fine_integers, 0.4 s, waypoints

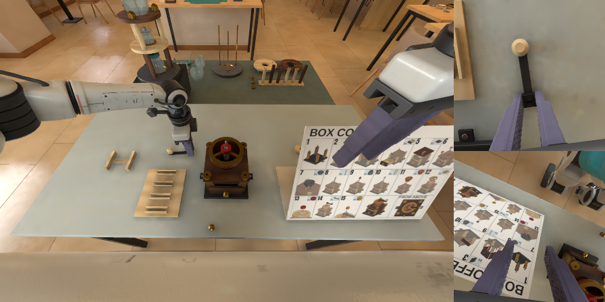R 301 -228 303, 0 0 -100, -26 97 0, 48. L 520 145 15, 0 1 -100, 100 9 0, 19. Base. Head 0 54. Camera 143 0 536, 58 0 -81, 0 -100 0
30121,-22842,30342,4060,-31134,0,4832,52016,14468,1512,-21224,-23119,-68,1931,0,0,0,-15,9486

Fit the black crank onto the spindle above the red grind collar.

30038,-22818,30340,4002,-31112,-48,4832,52016,14468,4012,-21167,-23259,31,0,-5,0,0,-67,9452
